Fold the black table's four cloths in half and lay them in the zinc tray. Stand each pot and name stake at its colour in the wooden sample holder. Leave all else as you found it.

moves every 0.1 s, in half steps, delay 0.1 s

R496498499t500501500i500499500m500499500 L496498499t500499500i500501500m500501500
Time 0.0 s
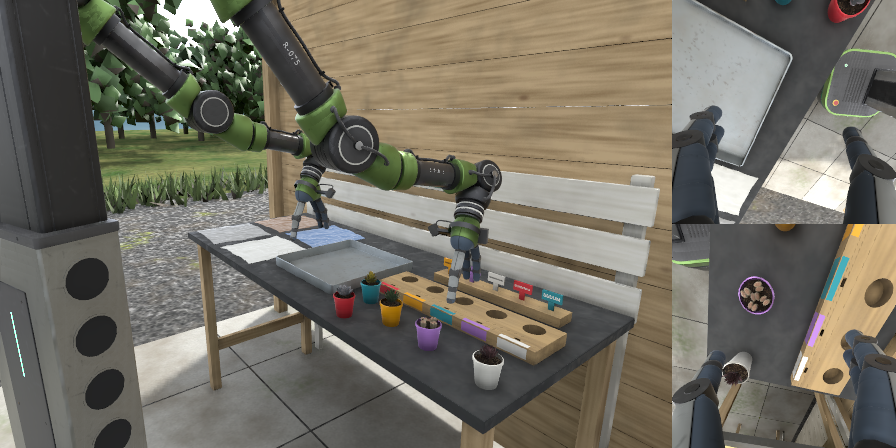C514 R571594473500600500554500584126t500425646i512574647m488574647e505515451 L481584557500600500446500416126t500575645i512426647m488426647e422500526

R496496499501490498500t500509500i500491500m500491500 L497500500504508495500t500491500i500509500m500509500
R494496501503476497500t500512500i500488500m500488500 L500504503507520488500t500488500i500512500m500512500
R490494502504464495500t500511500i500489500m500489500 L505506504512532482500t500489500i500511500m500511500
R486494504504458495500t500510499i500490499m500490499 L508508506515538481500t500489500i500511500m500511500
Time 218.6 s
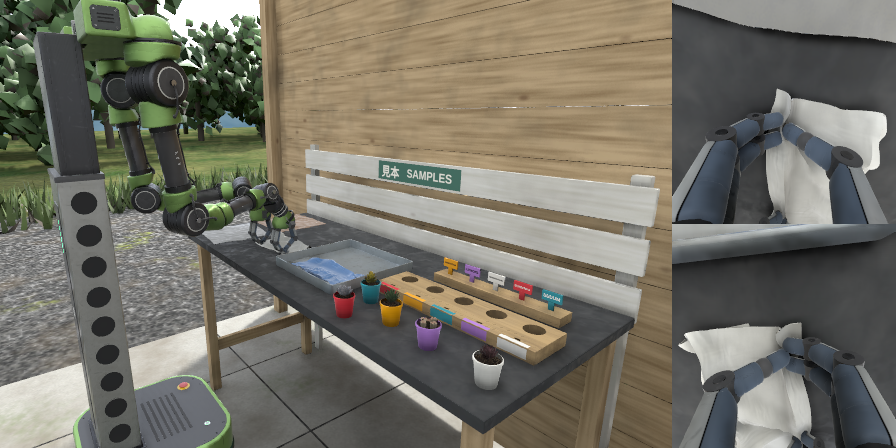C514 R452627643500600500420500440000t500497637i512507641m488507641e391575560 L425627675500600500581500559000t500507642i512491644m488492644e327576641

Rt500495504i500501502m500501502
Rt500494504i500502502m500503502
Rt500495504i500503502
R499504497t500496503i500504502m500503502
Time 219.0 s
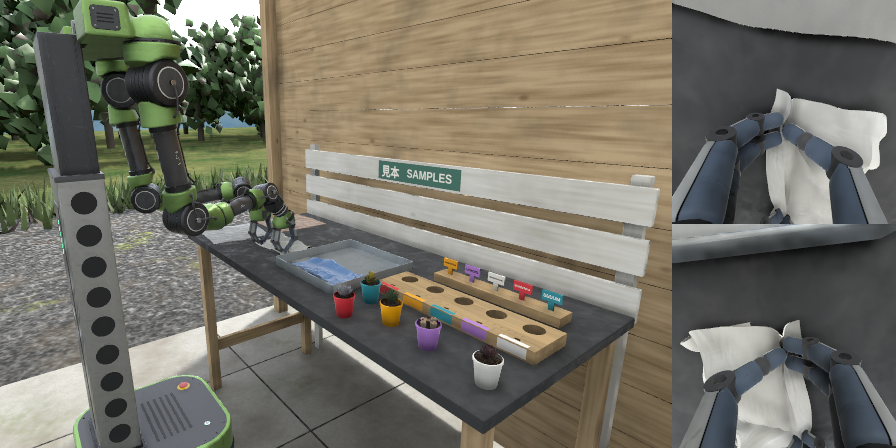C514 R452627643500600500420500441000t500493641i512508643m488508644e391575560 L425627675500600500581500559000t500507642i512491644m488492644e327576641

Rt500495504i500503502m500502502
Rt500499501i500498500m500498500
Rt500507497i500491497m500491497
Rt500511495i500488495m500488495
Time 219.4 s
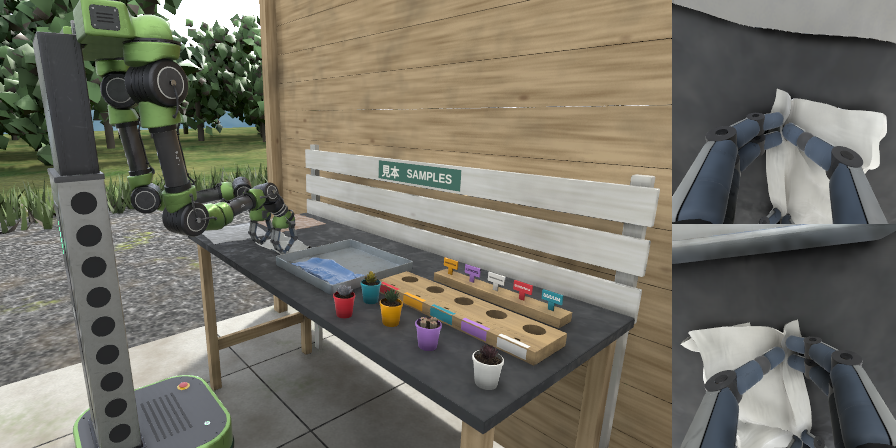C514 R452627643500600500420500441001t500492642i512510645m488510646e391575560 L425627675500600500581500559000t500507642i512491644m488492644e327576641

Rt500512494i500487495m500489495
Rt500518490i500481491m500484492
Rt500518489i500480490m500482491
Rt500518489
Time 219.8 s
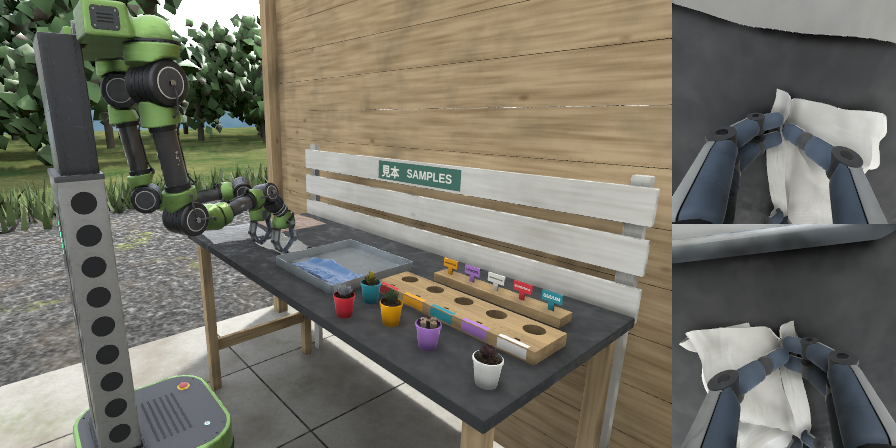C514 R452627643500600500420500441000t500497640i512506644m488506644e391575560 L425627675500600500581500559000t500507642i512491644m488492644e327576641

R501502498
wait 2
R500496500t500518489 L500498500
R500490500 L500492500
R500484500 L500484500
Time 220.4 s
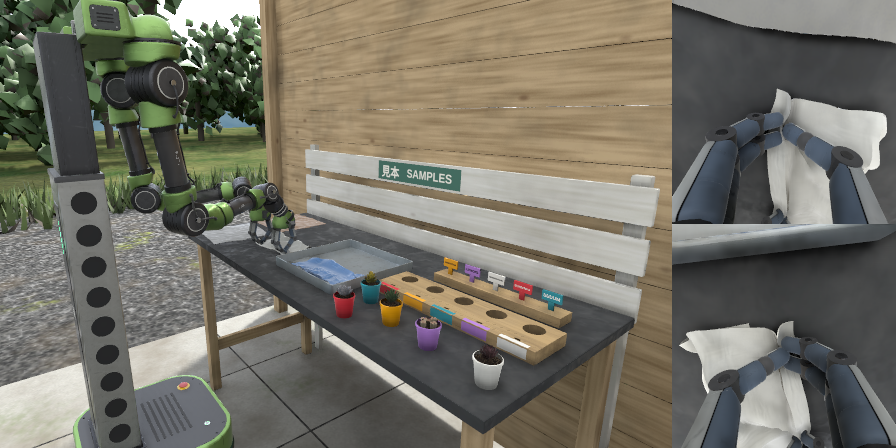C514 R452627643500600500420500441000t500497640i512505644m488505644e390575560 L425627675500600500581500559000t500507642i512491644m488492644e327576641

R500478500 L500478500
R499474497 L498474499
R499472497 L500472500
R500470500 L500470500
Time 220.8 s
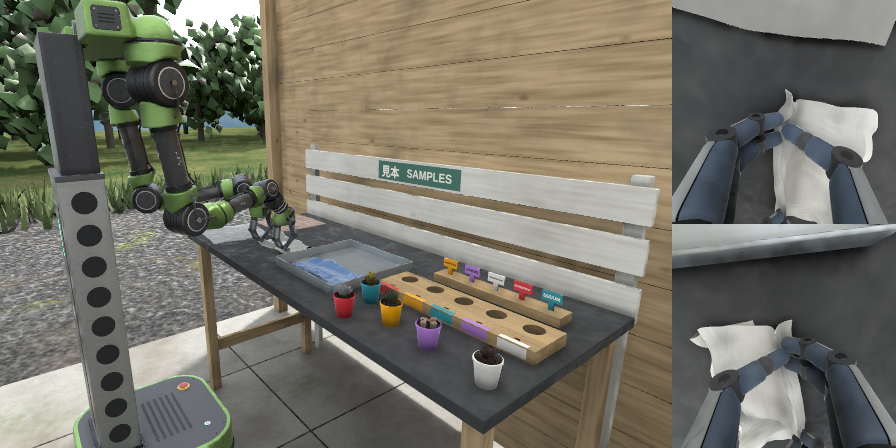C514 R452623643500600500420500441000t500497640i512505644m488505644e391575560 L425624675500600500581500559000t500507642i512491644m488492644e328576641

R500472500 L502470501
R502470501 L502470501
R502470501 L502470501
R502468501 L504468501
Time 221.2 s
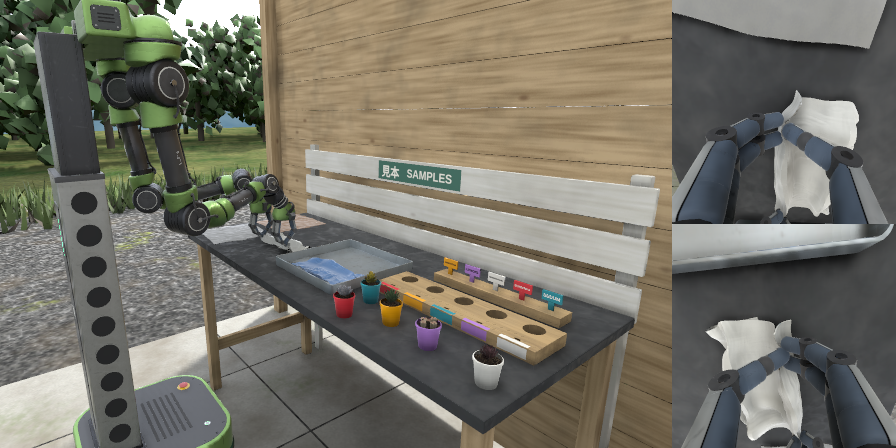C514 R452619643500600500420500440000t500497640i512505644m488505644e391575561 L425619675500600500581500559000t500507642i512491644m488492644e328575641

R501468503 L504468501
R501468503 L505468504
R501470503 L505470504
R502472501 L505472504
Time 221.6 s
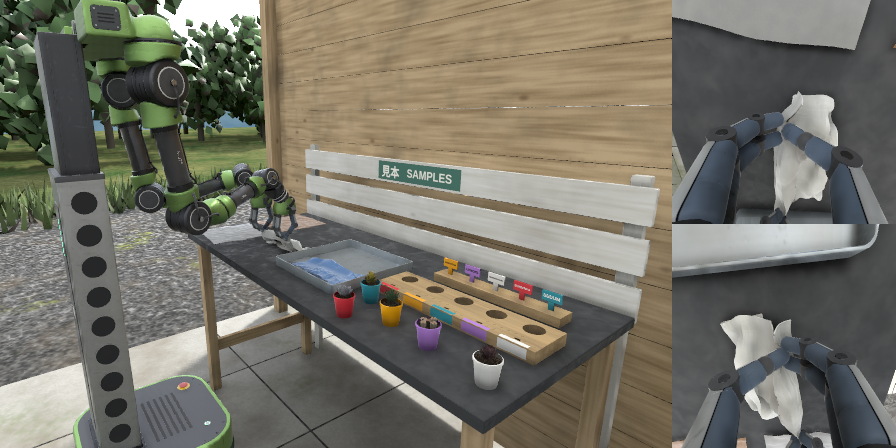C514 R453613643500600500420500441000t500497640i512505644m488505644e392575562 L426614676500600500581500559000t500507642i512491644m488492644e330575642

R502472501 L503472503
R502474501 L503472503
R502474501 L504474501
R502478501 L504476501
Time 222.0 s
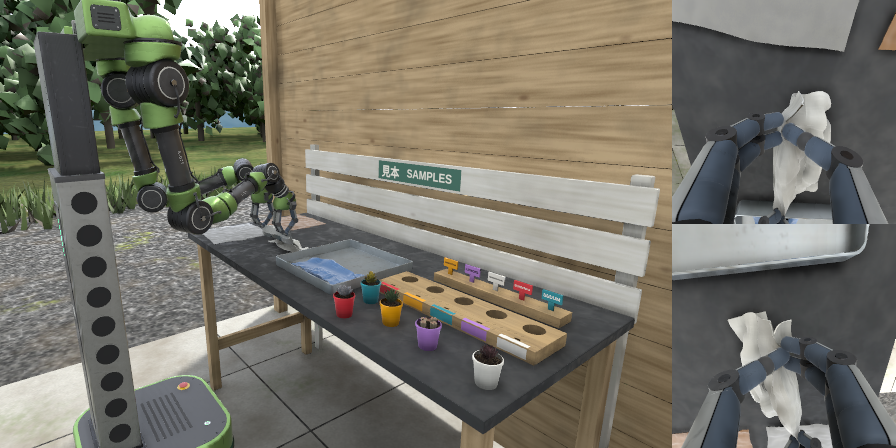C514 R453609644500600500420500440000t500497640i512505644m488505644e393575563 L427609676500600500581500559000t500507642i512491644m488492644e332575643

R502480501 L502480501
L502486501
R500492500
hold
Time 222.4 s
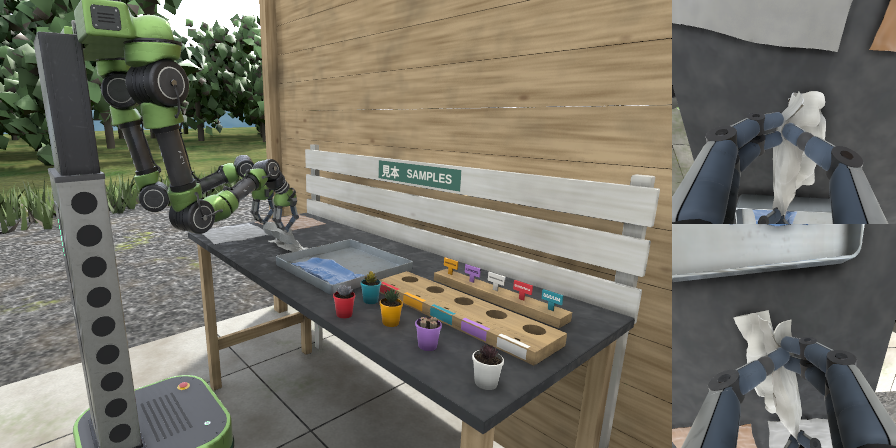C514 R454606644500600500420500441000t500497640i512505644m488505644e394574564 L428606677500600500581500559000t500507642i512491644m488492644e334575643

R498498499
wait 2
R500488500 L500488500
R503478503 L503478503
R505466504 L507466504
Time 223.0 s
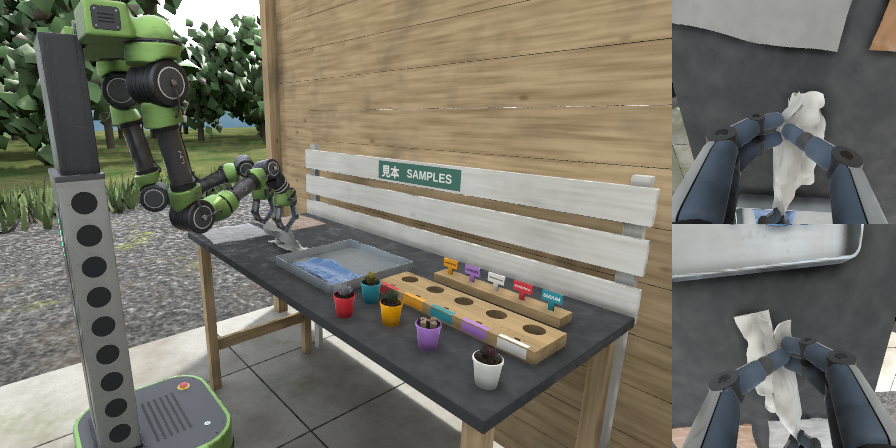C514 R454606644500600500420500440000t500497640i512505644m488505644e394574565 L428606677500600500581500559000t500507642i512491644m488492644e334575643

R507462504 L506462506
R507458504 L506460506
R507456504 L508458507
R506454506 L509454505
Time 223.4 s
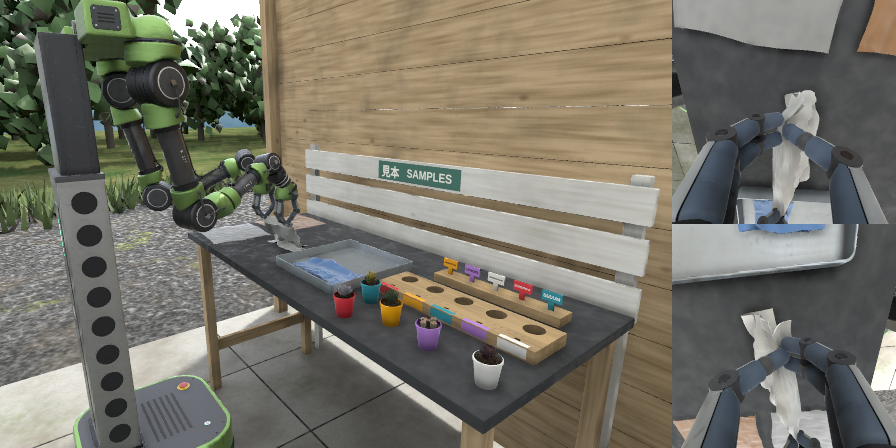C514 R455600645500600500420500441000t500497640i512505644m488505644e395574567 L429600678500600500581500559000t500507642i512491644m488492644e337574644

R506452506 L511450506
R508450507 L509450505
R509450505 L510448508501498503500
R508446507 L510446508
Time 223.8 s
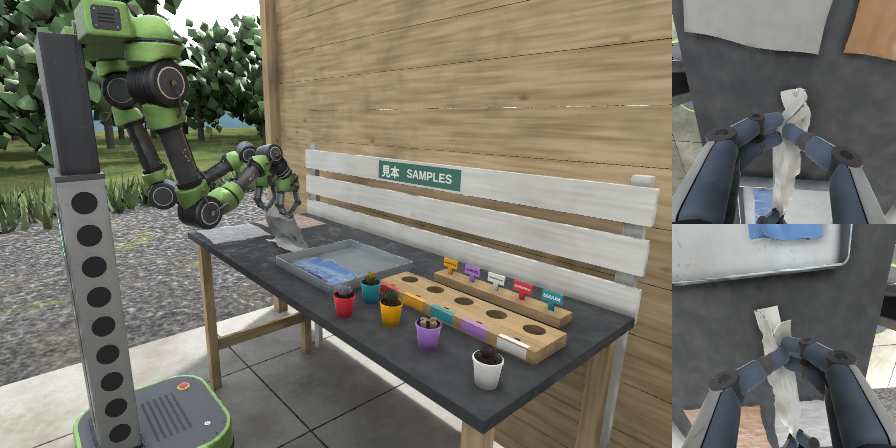C514 R457592646500600500420500441000t500497640i512505644m488505644e398573571 L431592679500600500581500559000t500507642i512491644m488492644e342573646

R508446507 L512446508
R513446511 L516448509500500500500
R519450513 L518450515501500498500
R526454517501500498500 L525454519
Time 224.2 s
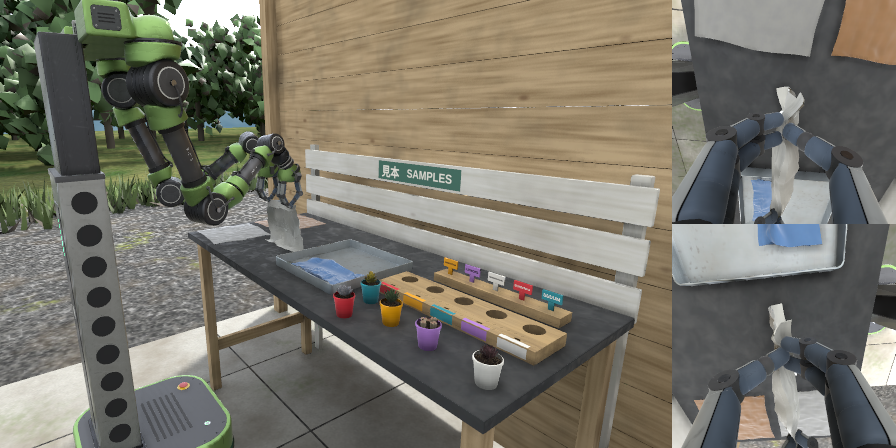C514 R459583647500600500420500440000t500497640i512505644m488505644e402571576 L433583681499600500580501560000t500507642i512491644m488492644e348571648

R533460521 L530458523503500497500
R535462527503500497500 L535460527
R537462527504500495500 L535462527504500495500
R535462527504500495500 L535462527
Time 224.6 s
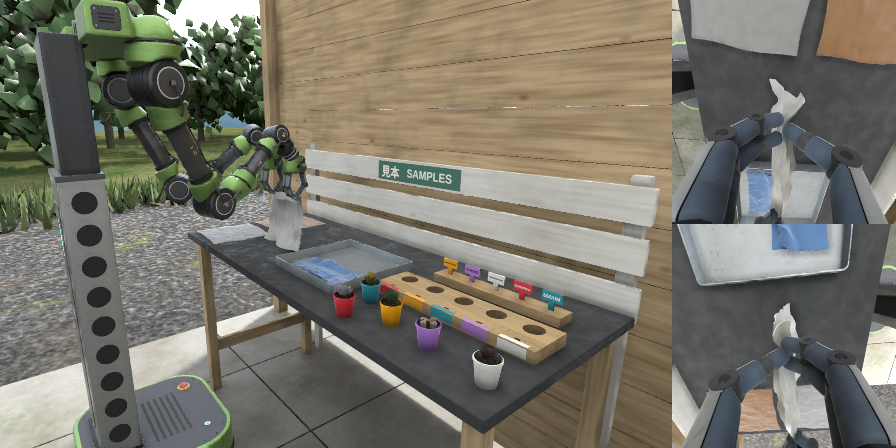C514 R464576651501600501420501440000t500497640i512505644m488505644e407567582 L438576685501600501580499560000t500507642i512491644m488492644e355568651

R535464527504500495500 L535464527504500495500
R537472529 L539470528
R540482530503500497500 L540480530504500495500
R542490531 L544490532
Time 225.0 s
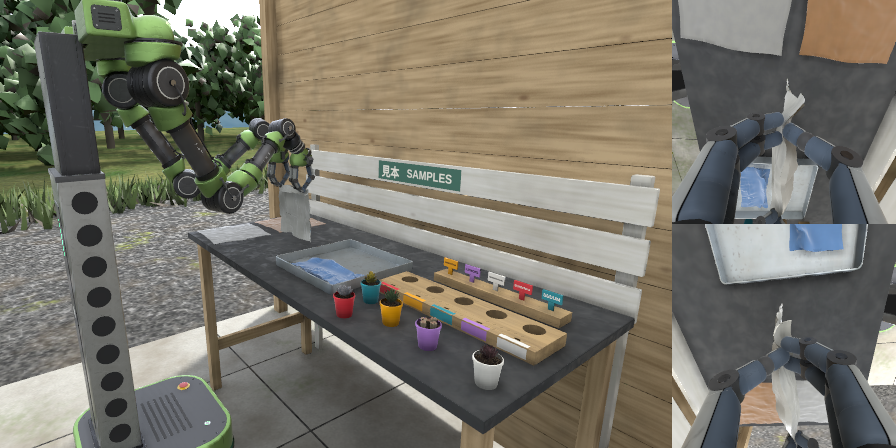C514 R470570656504600503420504441000t500497640i512505644m488505644e411564587 L445570689503600503580496560000t500507642i512491644m488492644e362564654

R542494531503500497500 L544496534
R542498531 L542498531501500496500
R540498530503500497500 L540496530
R540498530 L539498530503500497500
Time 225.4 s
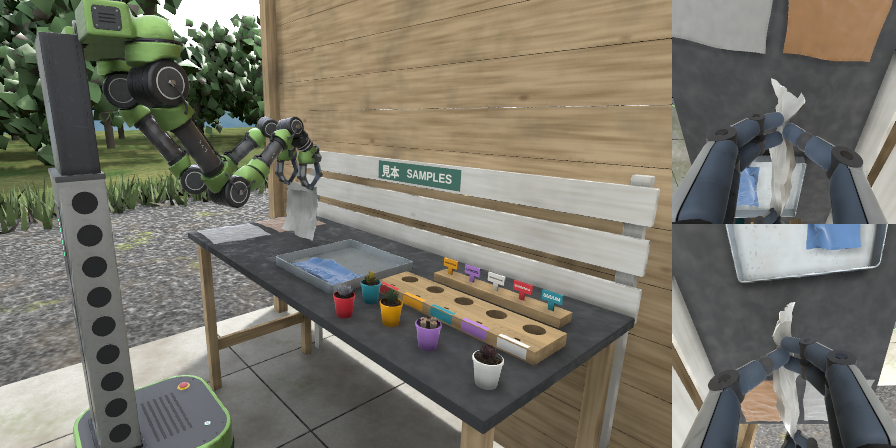C514 R478569662505600504420506441000t500497640i512505644m488505644e416560591 L453569695504600504580494560000t500507642i512491644m488492644e367560657

R537498527503500497500 L537498529503500497500
R537498527 L537498527
R536498525501500496500 L535498527501500496500
R532498523 L534498524
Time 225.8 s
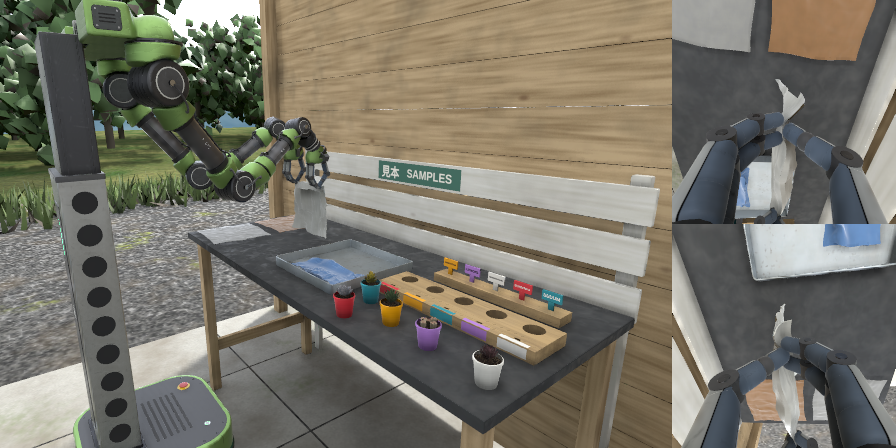C514 R485569667506600505420508441000t500497640i512505644m488505644e420556595 L460569700506600505580492560000t500507642i512491644m488492644e372557659

R530498523501500496500 L530498523
R527498521 L528498522503500499500
R525498519 L523498518
R515498511503500499500 L515498511
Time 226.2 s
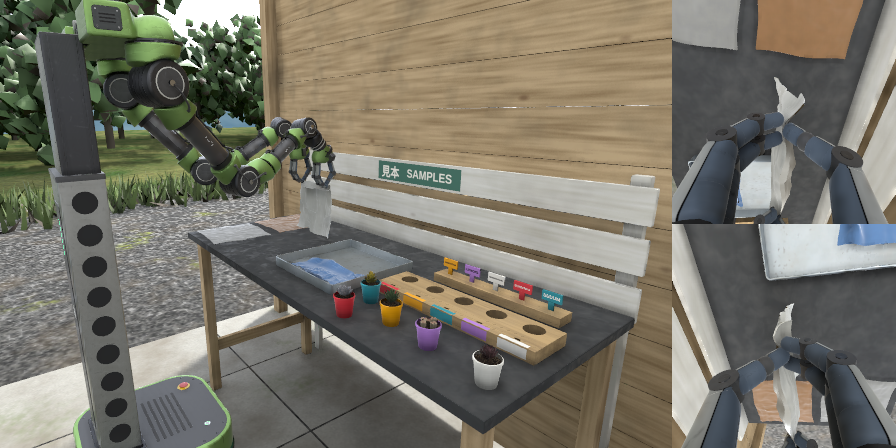C514 R491569671507600505420509441000t500497640i512505644m488505644e423553598 L466569705507600505580491560000t500507642i512491644m488492644e375553662

R507498504 L507498504501500498500
R500498500
hold
hold
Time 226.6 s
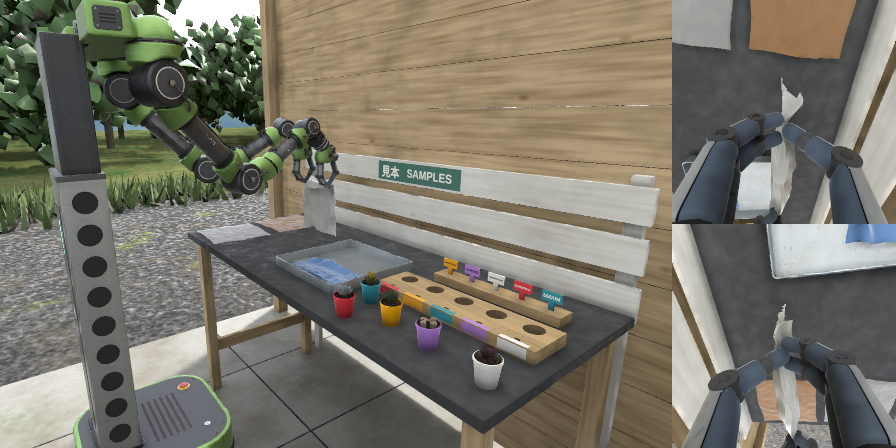C514 R493569673508600506420510441000t500497640i512505644m488505644e424552599 L468569706507600506580491560000t500507642i512491644m488492644e377552662

hold
hold
hold
hold
